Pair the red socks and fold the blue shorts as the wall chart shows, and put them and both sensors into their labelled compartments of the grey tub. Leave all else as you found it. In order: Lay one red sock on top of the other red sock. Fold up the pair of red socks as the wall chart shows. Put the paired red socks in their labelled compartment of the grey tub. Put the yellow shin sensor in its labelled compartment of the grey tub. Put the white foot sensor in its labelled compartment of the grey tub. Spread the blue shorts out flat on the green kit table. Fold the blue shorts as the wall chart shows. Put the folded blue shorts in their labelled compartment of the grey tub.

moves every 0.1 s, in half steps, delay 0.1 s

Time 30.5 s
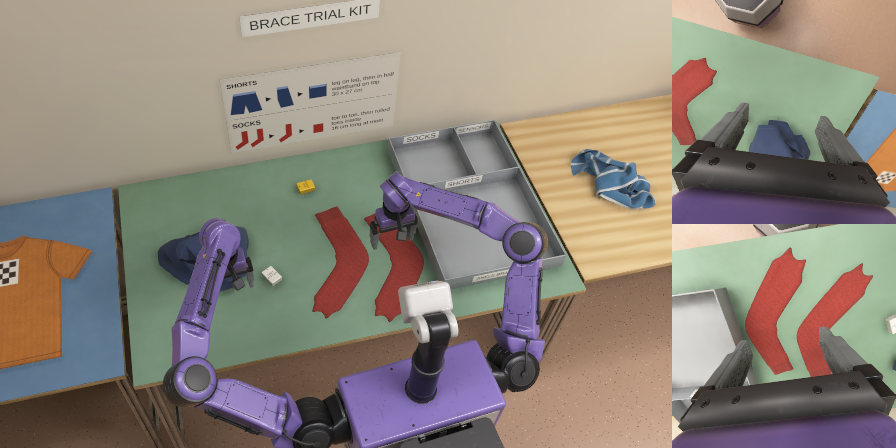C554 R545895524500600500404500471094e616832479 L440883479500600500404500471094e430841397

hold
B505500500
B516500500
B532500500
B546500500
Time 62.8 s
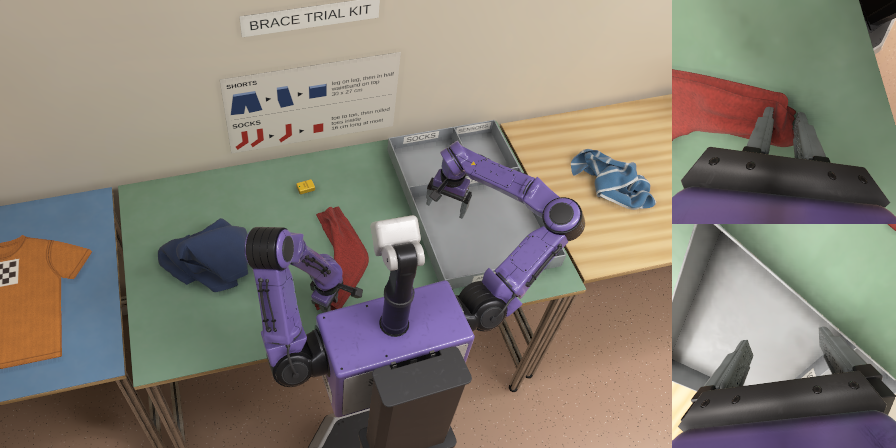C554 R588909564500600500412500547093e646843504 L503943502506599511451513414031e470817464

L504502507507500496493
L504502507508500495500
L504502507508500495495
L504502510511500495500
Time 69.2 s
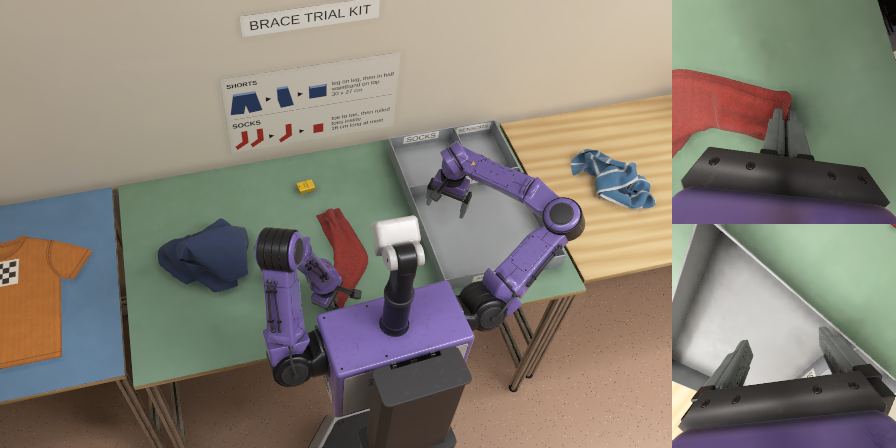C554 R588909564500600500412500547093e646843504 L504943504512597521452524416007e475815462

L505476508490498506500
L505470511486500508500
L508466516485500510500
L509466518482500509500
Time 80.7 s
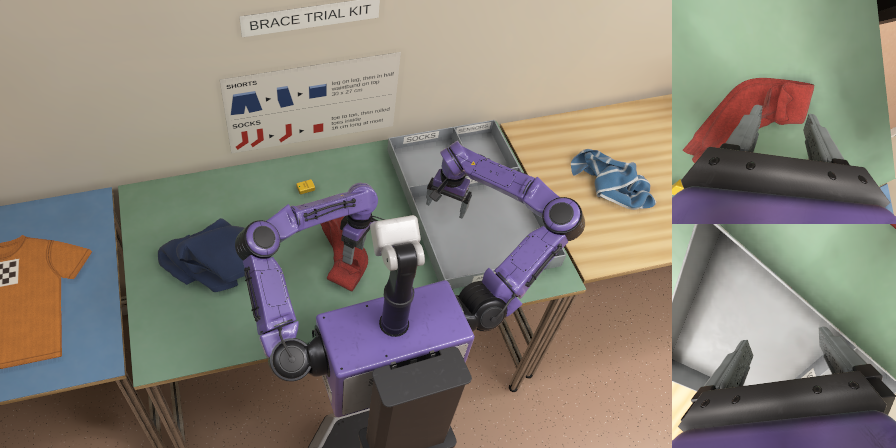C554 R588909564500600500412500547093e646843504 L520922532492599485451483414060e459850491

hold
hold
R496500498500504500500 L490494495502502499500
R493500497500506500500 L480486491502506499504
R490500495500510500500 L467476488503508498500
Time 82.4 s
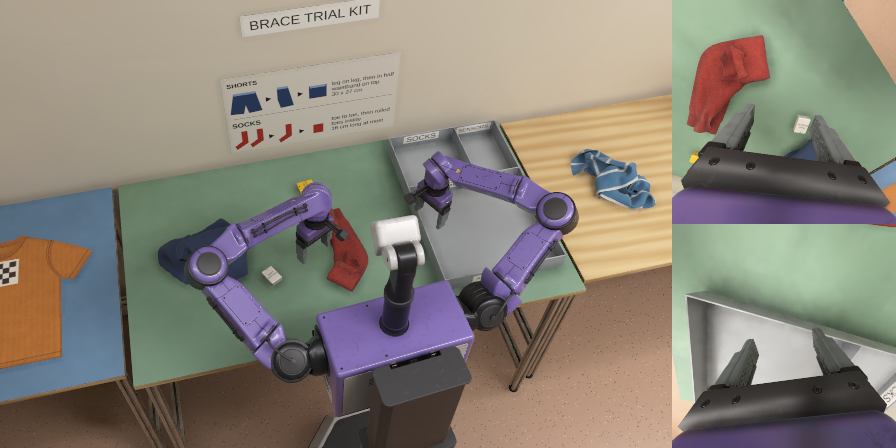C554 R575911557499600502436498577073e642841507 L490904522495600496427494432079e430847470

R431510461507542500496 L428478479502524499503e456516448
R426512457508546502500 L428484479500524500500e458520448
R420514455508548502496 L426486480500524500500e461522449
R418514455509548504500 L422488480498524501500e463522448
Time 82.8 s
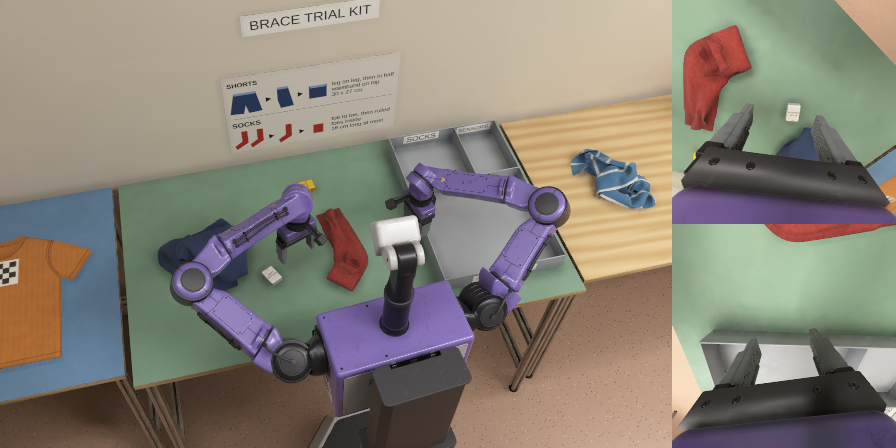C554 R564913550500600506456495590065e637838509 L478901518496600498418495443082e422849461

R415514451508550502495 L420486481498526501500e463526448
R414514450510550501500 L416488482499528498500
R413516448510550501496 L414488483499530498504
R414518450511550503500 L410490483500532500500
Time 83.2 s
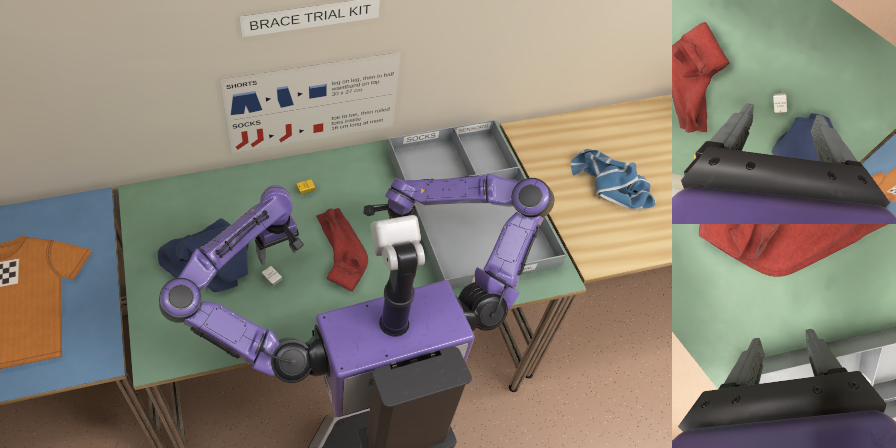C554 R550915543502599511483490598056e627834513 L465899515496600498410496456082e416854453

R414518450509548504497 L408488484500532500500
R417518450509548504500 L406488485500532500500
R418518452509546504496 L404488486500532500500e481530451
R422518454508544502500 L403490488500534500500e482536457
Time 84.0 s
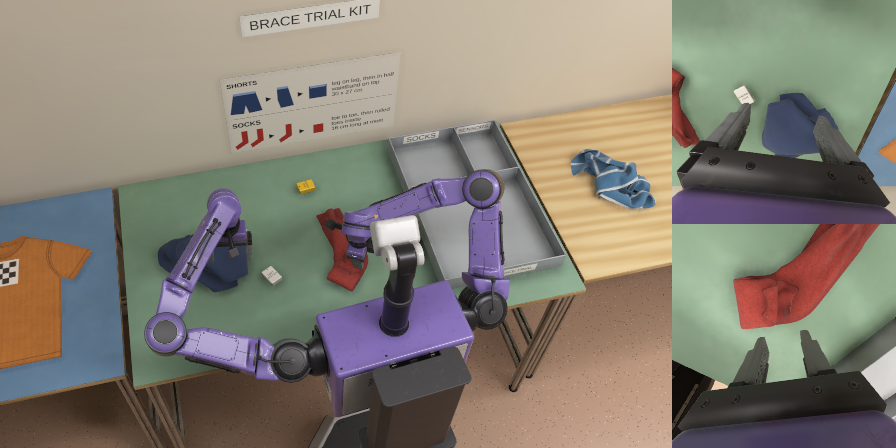C554 R524921527509598519532479592046e596830517 L434895511497600499400497492089e409864436

R452520471506526501497 L404490489500534500500
R459520476504520502500 L404492489500534500500
R467520481504516502500 L405492491500534500503
R475520487 L408494492500534500500
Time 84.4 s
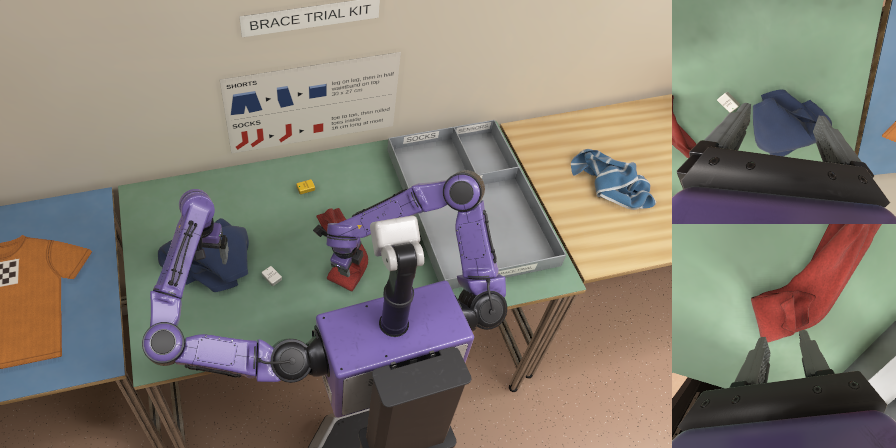C554 R516925523511597521545476586043e584830516 L418894509498600500401498512089e408866431

R483520492 L410494492500532500500
R488522496500502500500 L413494493500532500500
R492526498500502500497 L416492493500530500500
R494528499 L419494494500530500500
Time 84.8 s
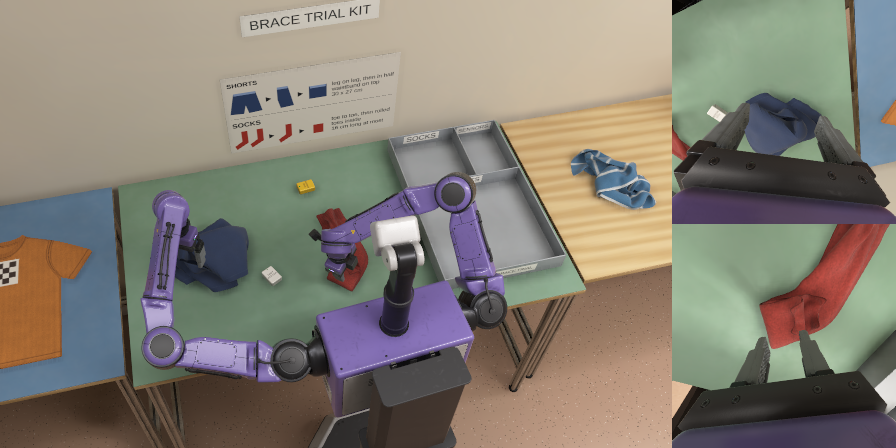C554 R513928521512597521548476585043e579832516 L404893508499600500405499530092e407868430

R494530499500500500500 L421494495500528500500
R494530499 L426496494500526500500
R496532498 L431496496500526500500e500506514
R496532498 L437496497500524500500
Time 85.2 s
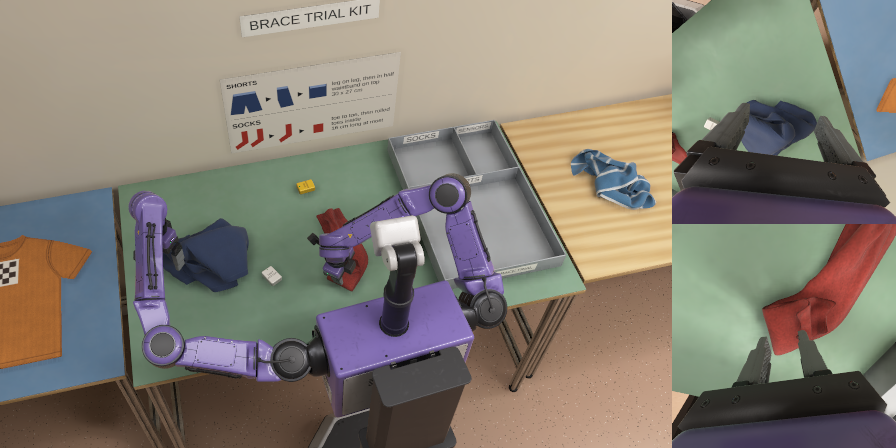C554 R512933521512597521548476584040e576834517 L391892507499600500411499545092e407868431

R496530498 L441496497500522500500
R496528498 L447496498500520500500
R497524499 L453498496500518500500
R498520501 L461498498500514500500
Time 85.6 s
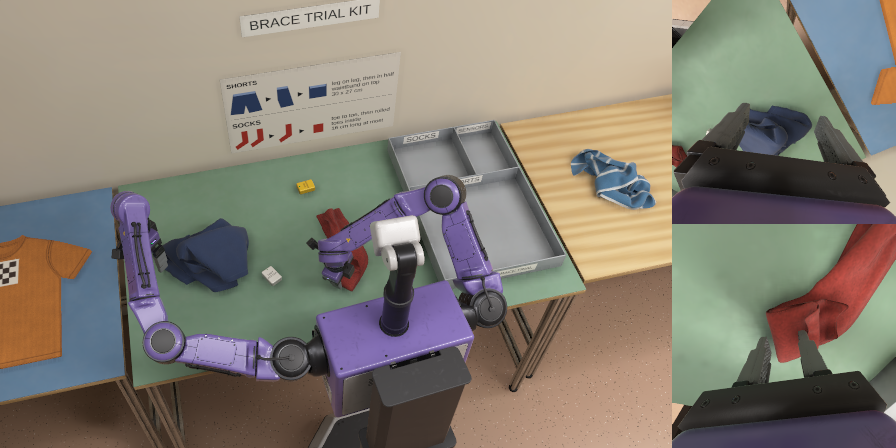C554 R511938521512597521548476584040e574837518 L381891506500600500417500556092e408868433

R500516500 L468500498500512500500
L478500499
L488500500
hold
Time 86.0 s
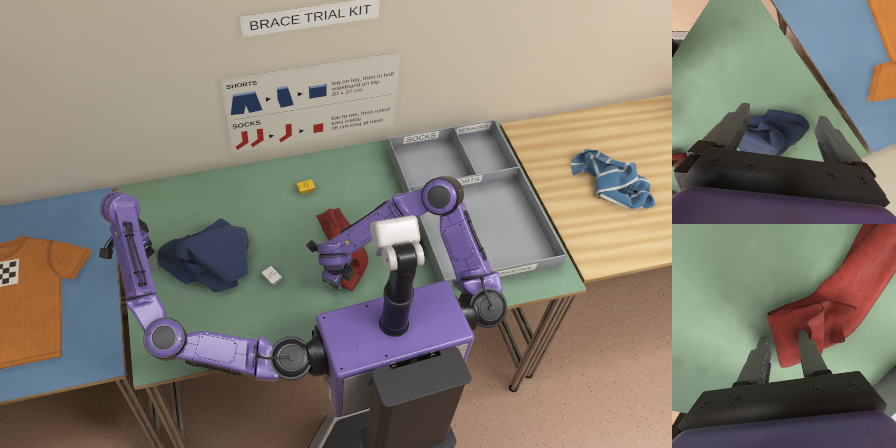C554 R511941521512597521548476584040e573838519 L376891506500600500421500561092e408868435

R500500500
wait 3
R500502500
R500504500
R501506502
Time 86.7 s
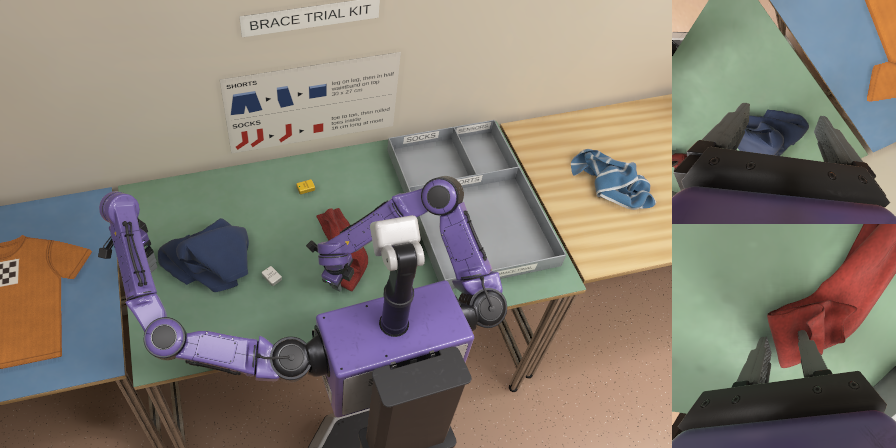C554 R511941521512597521548476584040e573839519 L376891506500600500421500561092e408868436

hold
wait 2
R500502500
hold
hold
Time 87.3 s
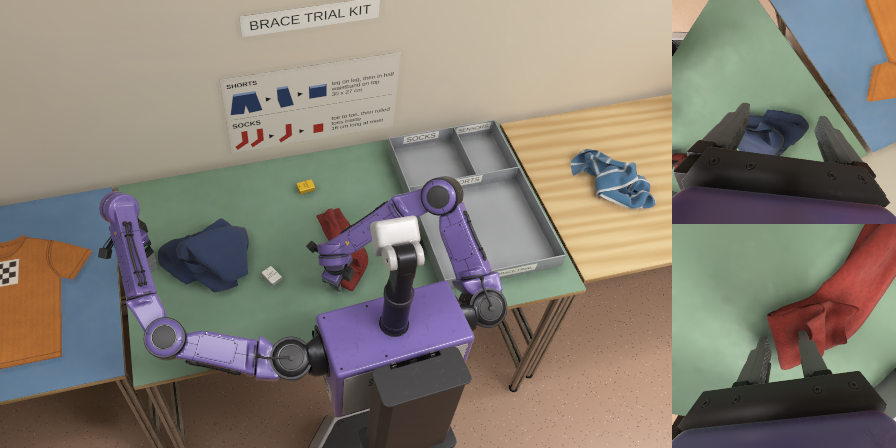C554 R511942521512597521548476584040e572839519 L376891506500600500421500561092e408868436

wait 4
R503502501
hold
R501504502
hold
hold
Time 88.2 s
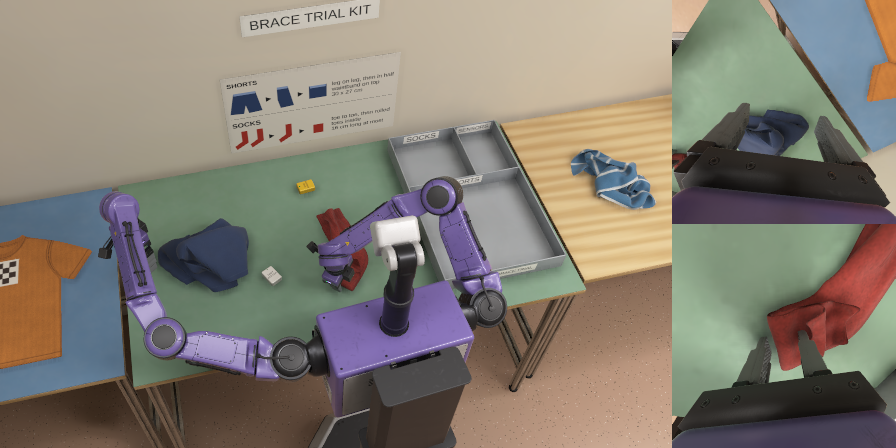C554 R511942521512597521548476584040e572839519 L376891506500600500421500561092e408868436

R500502500
hold
R503504501
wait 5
R502504503503500498500
R503504505505500497496
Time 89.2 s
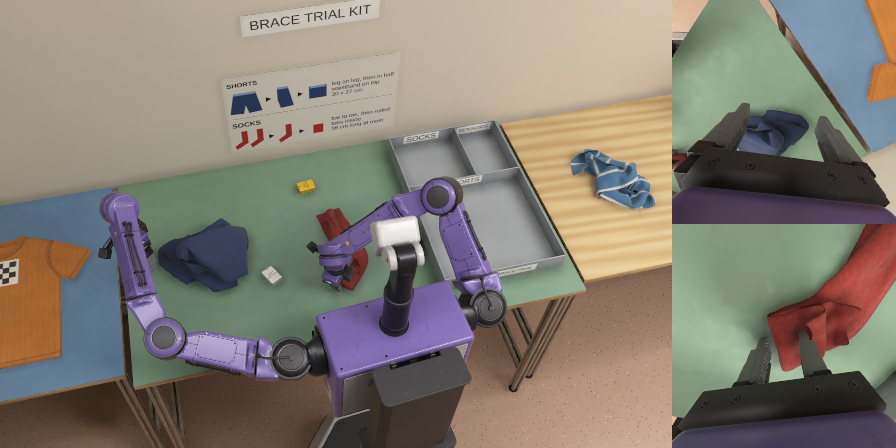C554 R511942521511597521548476584039e572839520 L376891506500600500421500561092e408868436

R504504507507500496500
R505502508507500496495
R505502508507500496500
R505502508508500495493
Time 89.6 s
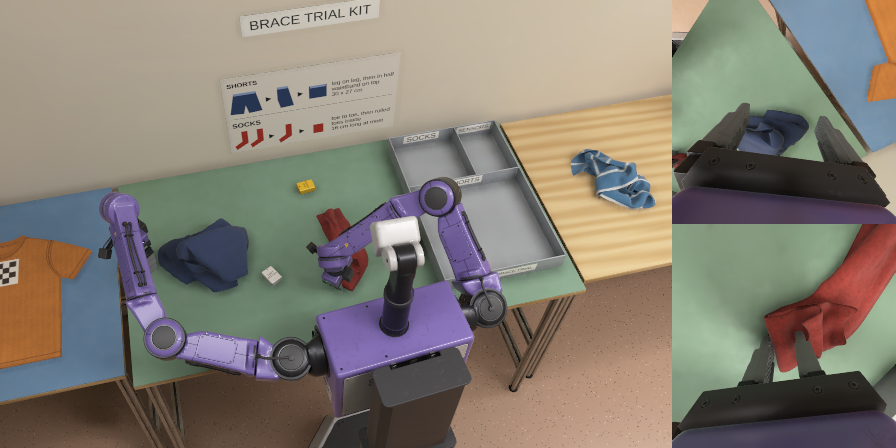C554 R512942522513596524548473584031e571839519 L376891506500600500421500561092e408868436

R505502508508500495500
R504500507510500494497
R504502507510500494500
R503500505513500494495
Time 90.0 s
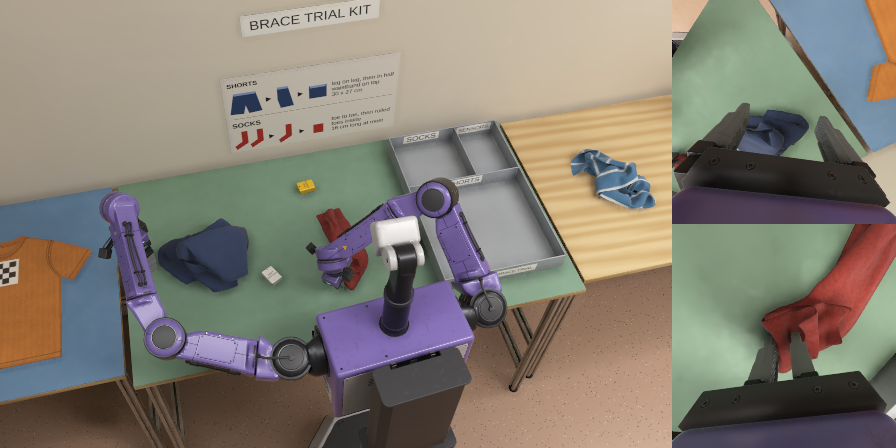C554 R512942523516595528547467582022e569838517 L376891506500600500421500561092e408868436

R504502507515500493500
R503500505515500493492
R503502505510500494491
R502502503505500497495
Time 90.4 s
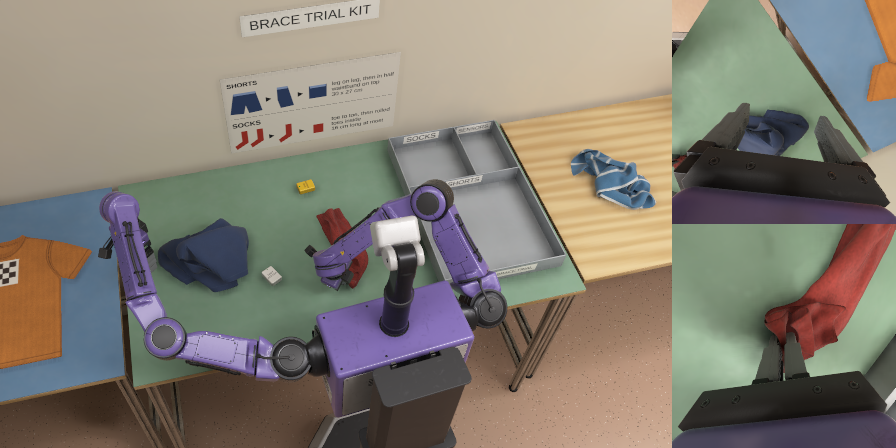C554 R513942524520591535545459579009e565837514 L376891506500600500421500561092e408868436

hold
hold
R503504501
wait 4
R501504502
hold
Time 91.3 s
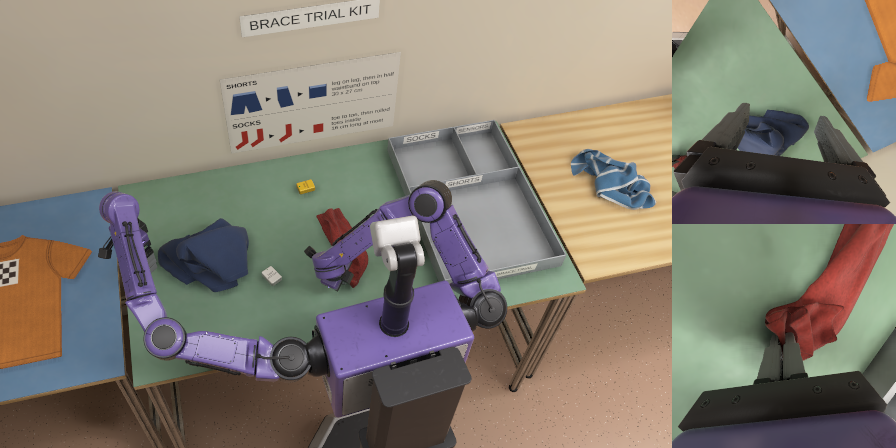C554 R513942524520591537545458579007e564837513 L376891506500600500421500561092e408868436

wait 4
R503502501
R503498501
R501492502497498499500
R499486503494496499500
R500478504488492500500
R500472507484490501500
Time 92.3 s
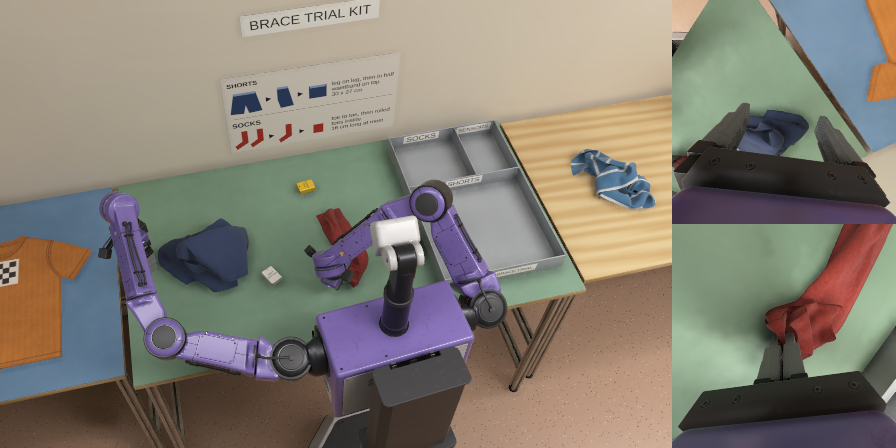C554 R513941524521591536544458580007e565837514 L376891506500600500421500561092e408868436

R502466511479488501500
R500466512478486499500
R500466514477484500500
R501468516477484500500
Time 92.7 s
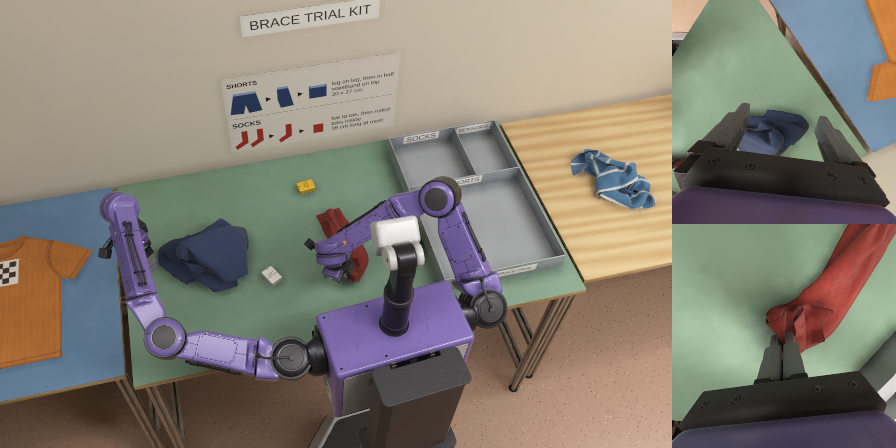C554 R513936526518594528539467586007e571836516 L376891506500600500421500561092e408868436

R500472519476482499500
R502474522476482499500
R501476528473478498500
R501476532471476499500
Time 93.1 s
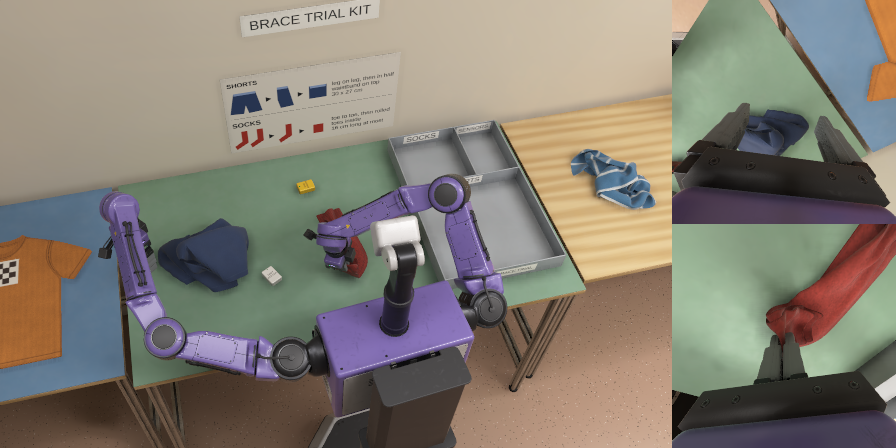C554 R513932529517597517530479593007e577836519 L376891506500600500421500561092e408868436

R501478535471474499500
R502480537471474499500
R502482537473476498500
R502482537476476499500
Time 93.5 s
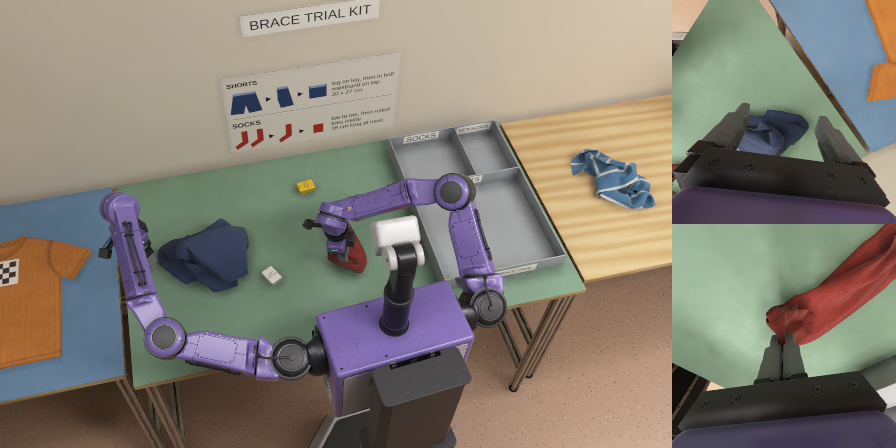C554 R513928534516599503517494598007e581839523 L376891506500600500421500561092e408868436

R503486531478480499500
R501488525483484499500
R502494515490490499500
R500496507494494499500
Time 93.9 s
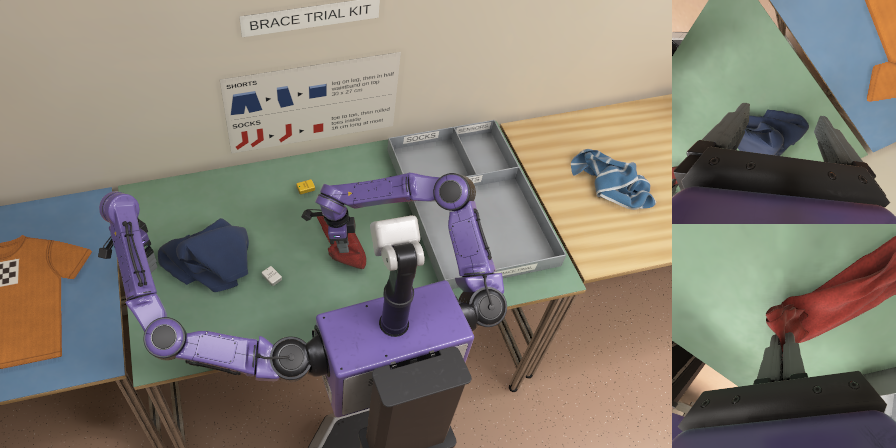C554 R514925539517598493505507600007e581843525 L376891506500600500421500561092e408868436

hold
hold
hold
hold
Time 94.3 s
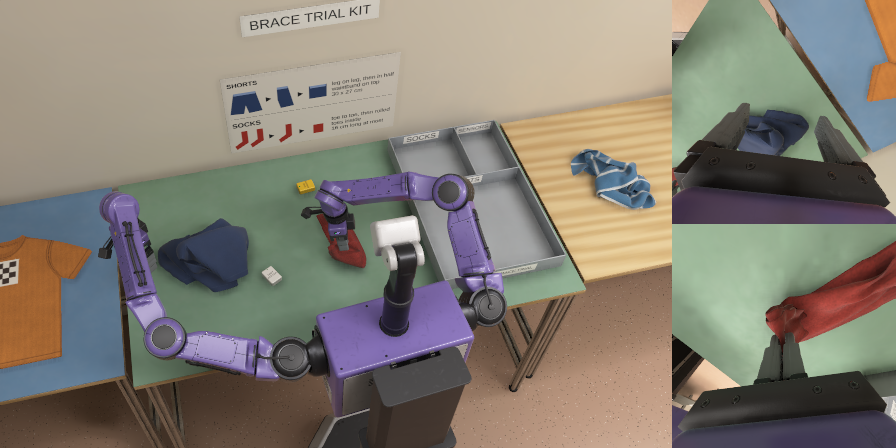C554 R513925540517598491503509600007e580843525 L376891506500600500421500561092e408868436

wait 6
R501500509497496502500
R502502518492490503500
R501504528486484504500
R501506535483480506500
R498508539479478508500
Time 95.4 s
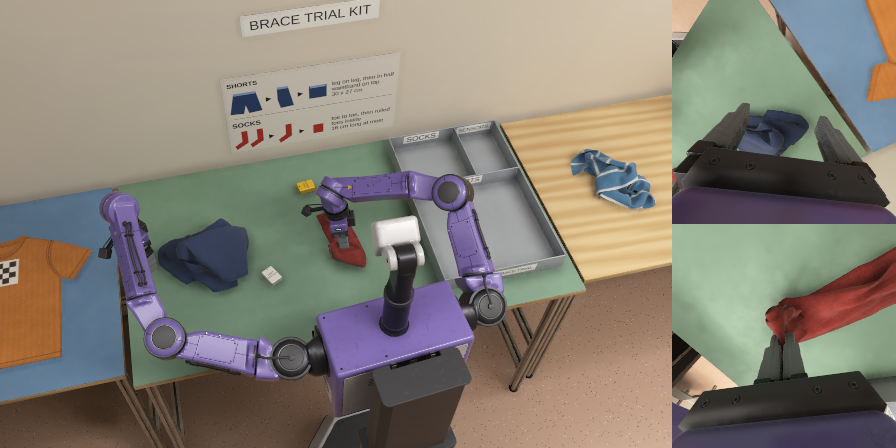C554 R514925543517598487497514599007e580845526 L376891506500600500421500561092e408868436

R499510540478476507500
R500510538478476507500
R500512533480478505500
R497514530480480505500
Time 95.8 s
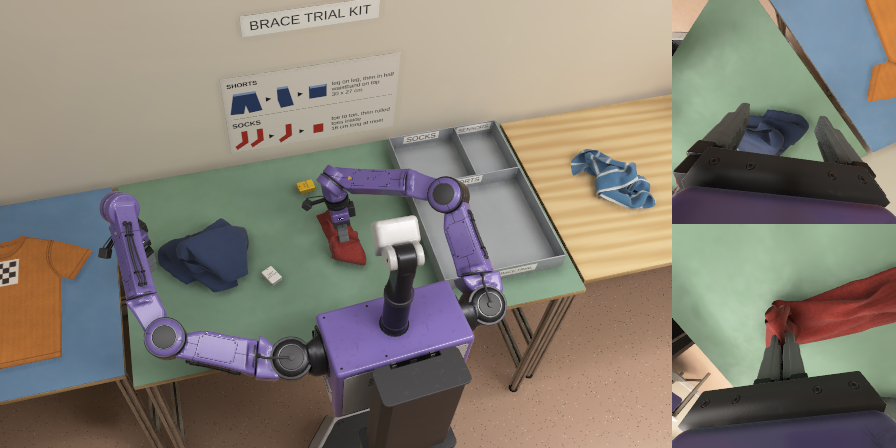C554 R513927550515596477484525596007e579850528 L376891506500600500421500561092e408868436

R498518527480482505500
R497526525480482505500
R499530524482482504500
R499534522483484503500
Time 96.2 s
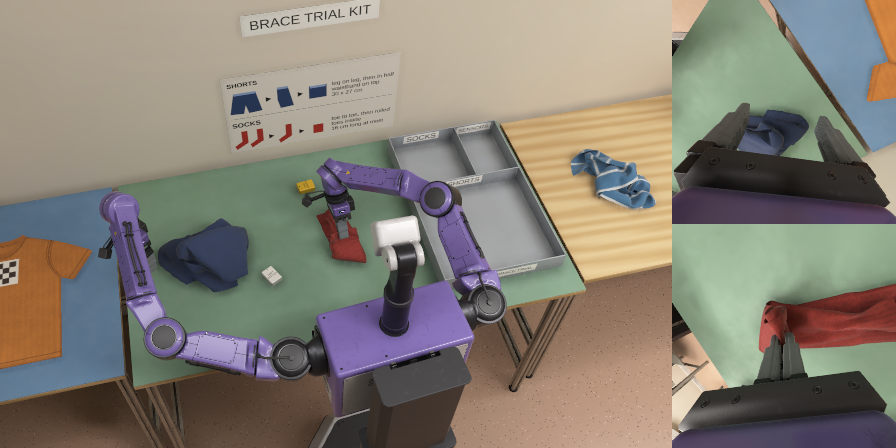C554 R513930554515594468474535590007e575856529 L376891506500600500421500561092e408868436

R498532520483484503500
R500526514488488503500
R499520510489492502506
hold
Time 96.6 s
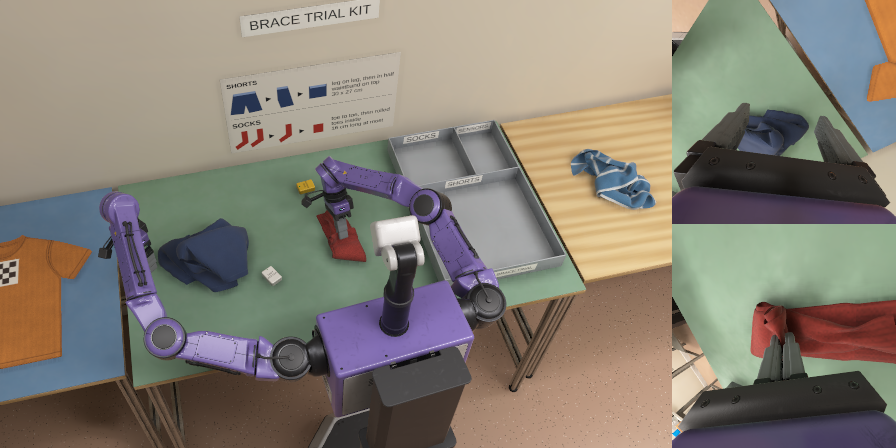C554 R513935557517591461466542584011e569864529 L376891506500600500421500561092e408868436

R499504503497498499513
R501498502
R501494502
R499490503
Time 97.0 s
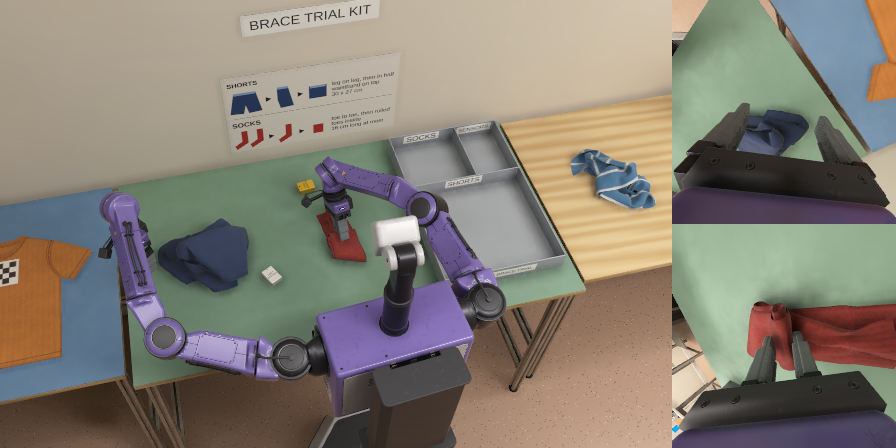C554 R513936558517590460465544583026e567866529 L376891506500600500421500561092e408868436

R499486506
R496480509
R494474513500500500503
R492470514
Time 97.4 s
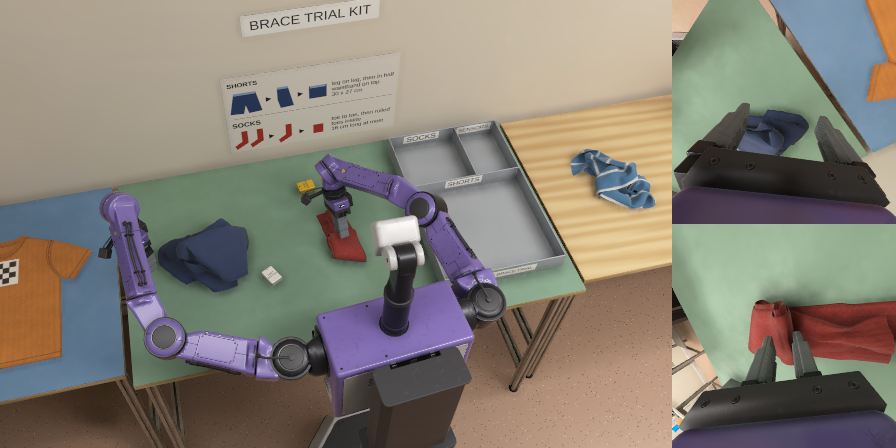C554 R512933559517590460465544583026e566866529 L376891506500600500421500561092e408868436

R493466516
R494466513
R496468509501500502505
R500472504504500502500
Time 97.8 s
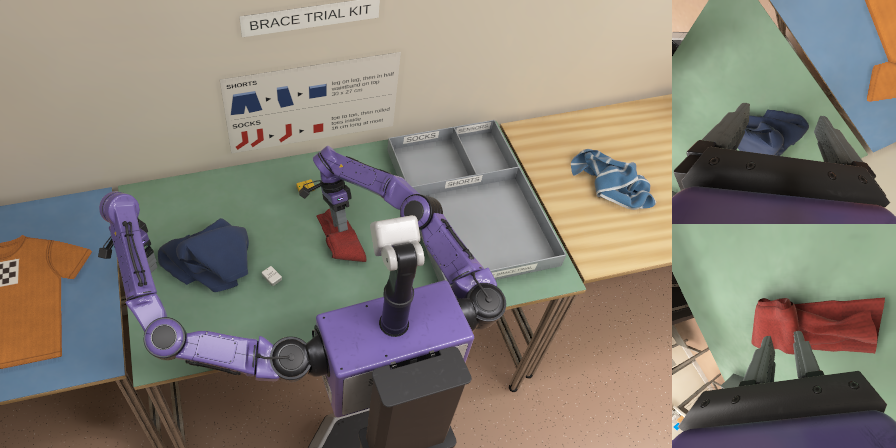C554 R511928561517590460465544583034e563866527 L376891506500600500421500561092e408868436

R503474498509502504507
R507474489518504506500
R510474482527506509508
R510474475533508512500e593416506
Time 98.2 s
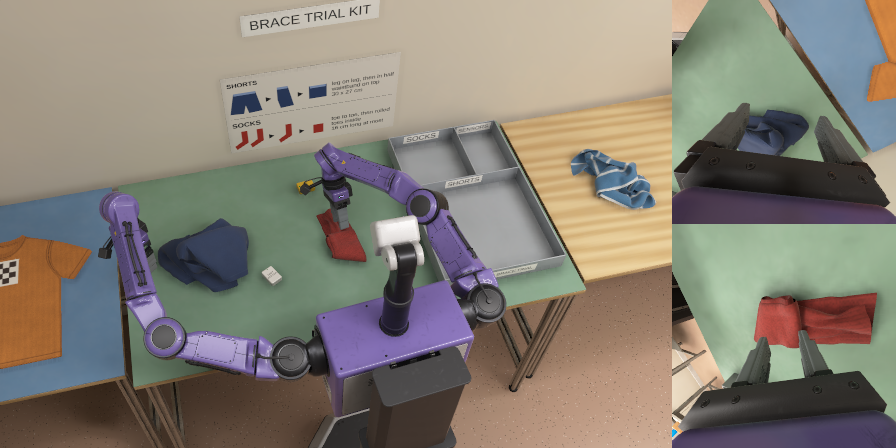C554 R512924561515592465465538586049e566861527 L376891506500600500421500561092e408868436

R511474472537510514507e595418497
R512476469538510516500
R513478471538510516504
R509482473535508514500
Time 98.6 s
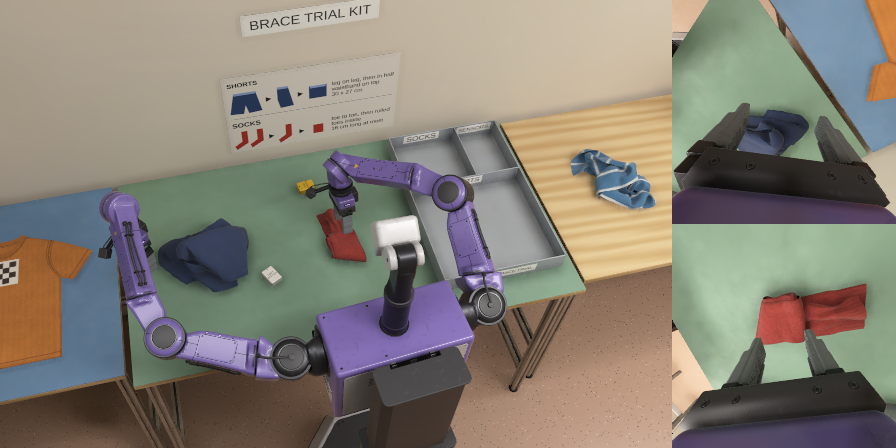C554 R514920556506599485468516593060e581848528 L376891506500600500421500561092e408868436

R510486478528506511500
R505492485516504507500
hold
hold
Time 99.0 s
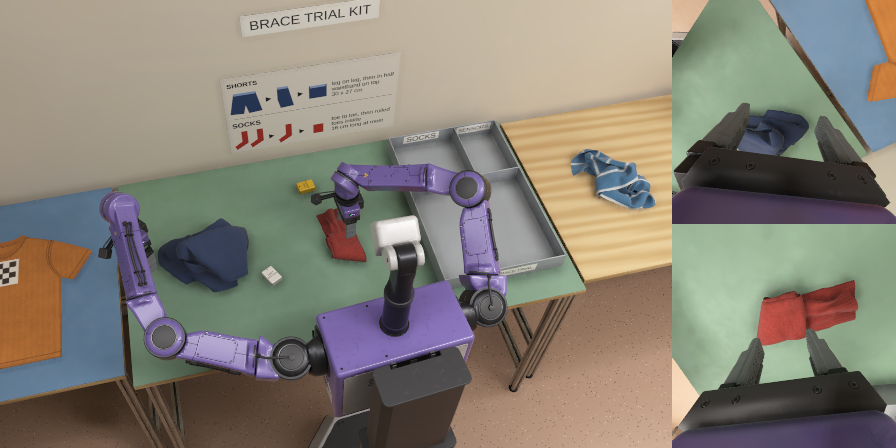C554 R515918553500600500470500595060e591841526 L376891506500600500421500561092e408868436

hold
R500500500500500500500
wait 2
R502500499
R502500496 B502500500
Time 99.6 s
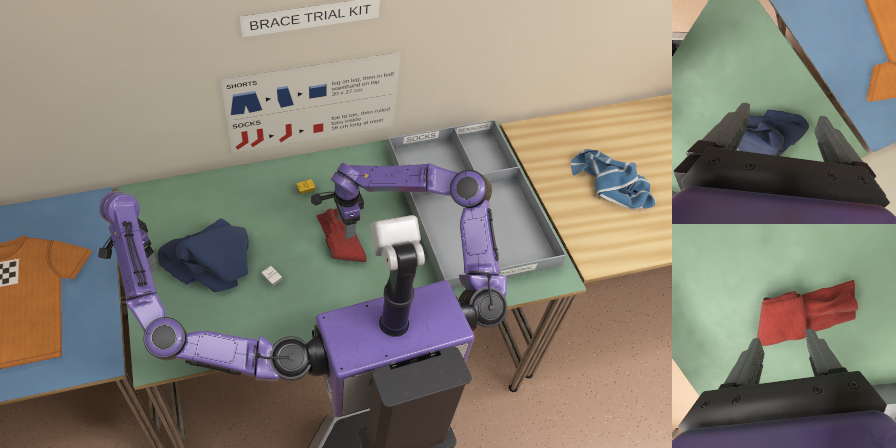C554 R515918553500600500471500596060e591841526 L376891506500600500421500561092e408868436

R505500492 B504500500
R504500488 B506500500
R507500484 B508500500
R507500477 B510500500
